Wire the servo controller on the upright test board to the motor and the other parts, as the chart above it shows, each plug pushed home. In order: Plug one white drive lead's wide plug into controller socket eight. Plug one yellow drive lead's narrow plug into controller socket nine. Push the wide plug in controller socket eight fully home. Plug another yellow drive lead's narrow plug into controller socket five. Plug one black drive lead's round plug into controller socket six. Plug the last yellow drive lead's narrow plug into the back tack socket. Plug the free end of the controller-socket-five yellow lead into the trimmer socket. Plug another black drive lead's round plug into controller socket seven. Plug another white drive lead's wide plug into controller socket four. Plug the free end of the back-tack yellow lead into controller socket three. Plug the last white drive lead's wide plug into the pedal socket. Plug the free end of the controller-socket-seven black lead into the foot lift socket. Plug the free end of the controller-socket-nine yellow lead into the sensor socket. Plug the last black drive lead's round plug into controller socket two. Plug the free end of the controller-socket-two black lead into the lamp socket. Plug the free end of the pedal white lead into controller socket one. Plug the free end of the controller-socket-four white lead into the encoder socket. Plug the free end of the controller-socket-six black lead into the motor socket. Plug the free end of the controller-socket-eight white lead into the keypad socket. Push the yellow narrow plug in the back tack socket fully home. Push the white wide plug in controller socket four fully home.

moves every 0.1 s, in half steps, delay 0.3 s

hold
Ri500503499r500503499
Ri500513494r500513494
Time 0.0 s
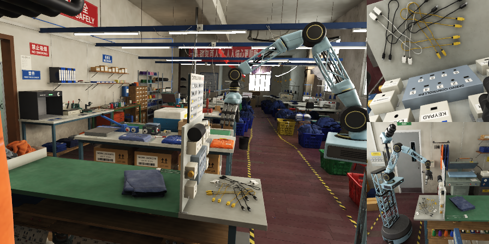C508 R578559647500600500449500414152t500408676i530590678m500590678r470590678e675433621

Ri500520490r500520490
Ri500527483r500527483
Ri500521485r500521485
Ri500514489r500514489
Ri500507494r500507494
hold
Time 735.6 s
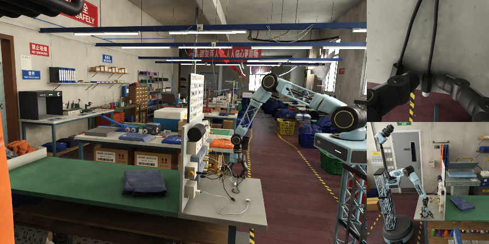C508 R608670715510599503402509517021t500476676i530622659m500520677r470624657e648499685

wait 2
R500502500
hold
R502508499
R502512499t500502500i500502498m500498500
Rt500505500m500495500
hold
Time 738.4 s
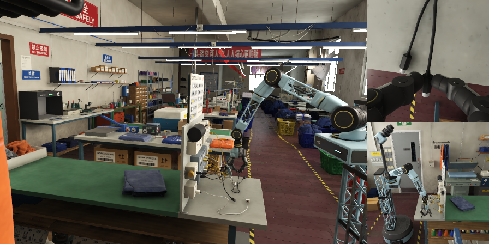C508 R608660715510599503402510517008t500483675i530598675m500514677r470596676e651491682

R508488488502492504500i500498500
R516476478505484507500
R526464465508476509500
R530464450507466510500
R530472434504452509500
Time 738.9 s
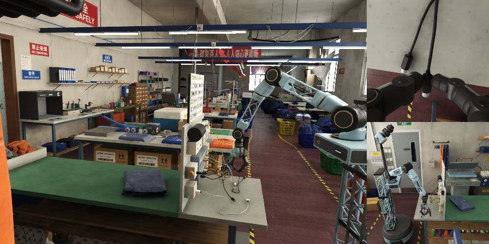C508 R609658714508600504401508513008t500483675i530594676m500514677r470594676e652489682

R527484423502440505500
R522492412501432502500
R523498407500426500500
R524500406499424498500
R522500410499428498500
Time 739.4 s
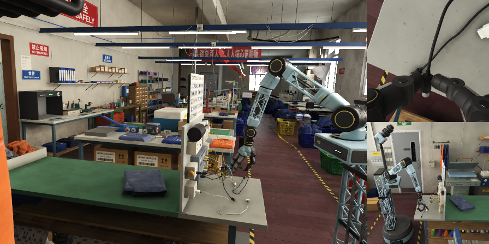C508 R617651695496599510406500465008t500483675i530594676m500514677r470594676e652472670

R519500418499436498500
R518500427500442500500
R513502431500446500500
R509504431500446500500
R504506429501446497500
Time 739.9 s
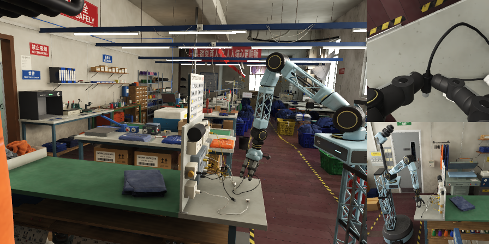C508 R623651672491599505447500415008t500483675i530594676m500514677r470594676e640468652

R498508426501446497500
R492512423500446500500
R490514422500446500500
R486512423500446500500
R486510423500448500500
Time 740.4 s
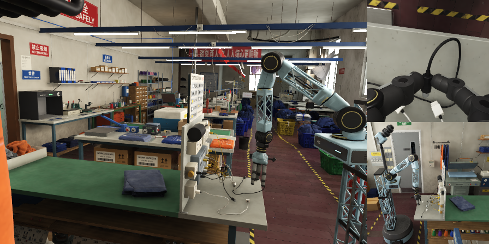C508 R623653652490599500495500400008t500483675i530594676m500514677r470594676e625471628

R485512426500452500500
R478510435500460500500t500510496m500483492
R467508445498468501500
R458506455498480501500
R453504462497488499500
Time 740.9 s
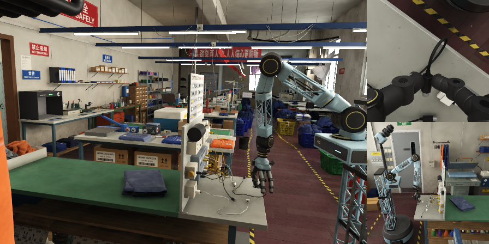C508 R619656632491599496540500408008t500482675i530594676m500514677r470594676e617475607

R450504461496490500500
R452502464496492500500
R452502464496492502500
R455502467498492501500
R469504474497494499500
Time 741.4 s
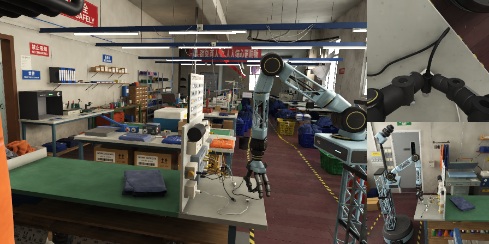C508 R608657622492599492552498414008t500482675i530594676m500514677r470594676e617474606

R481502486498496501500
R491500495
hold
hold
hold
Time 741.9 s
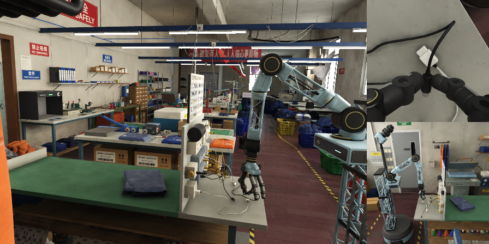C508 R600658616492599491556497418008t500482675i530594676m500514677r470594676e617474610

hold
hold
hold
hold
R505508502497482499500t500512495i500502500m500479490r500501499
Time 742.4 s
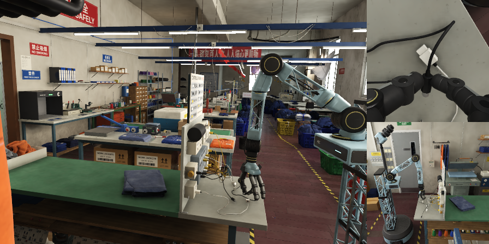C508 R599658616492599491556497417008t500482675i530594676m500514677r470594676e617474610

R508518503494462501500t500519492m500470484r500502499
R510528507492454501500i500501500m500469483r500501500
R511530506492456501500t500520491i500499500m500469483
R507528501496472500500
R503522501497490499500r500499500
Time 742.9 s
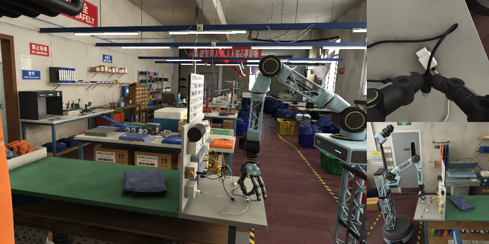C508 R601660616494599486570495429007t500483675i530596676m500513676r470595676e617476612

R500514500
R500508500500500500500t500515494m500476488
R500506500t500505498m500491497
R500506500t500499500m500500501r500501500
R500508500m500501500
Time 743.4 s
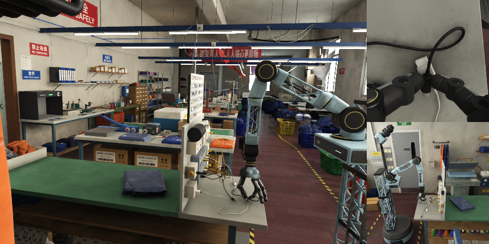C508 R602666617497598482581492442007t500483675i530595676m500513676r470595676e613483615

R500510500
R500508500
Rt500502500i500529482m500495499r500528481
Rt500510496i500524486m500483493r500523485
Rt500518492i500510494m500471486r500511494
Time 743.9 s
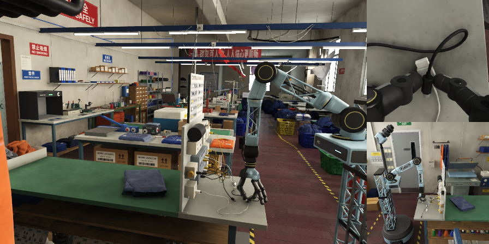C508 R602668616497598482581493442013t500481675i530595676m500517677r470596676e612485616

Rt500521490i500493505m500468483r500494504
Rt500520491m500469484
Ri500492505r500492505
Ri500492505r500492505
R501496502i500492505r500492505
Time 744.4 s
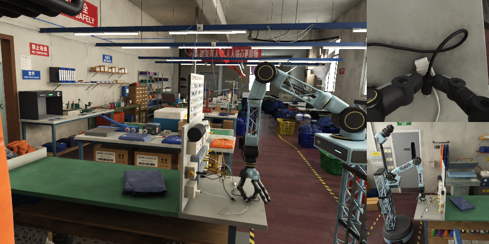C508 R602668616497598482581493442009t500483674i530610668m500515677r470610668e612485616

R501488502i500493504r500492505
R500476500r500493504
R499470498
R499478498i500498501
R500492500
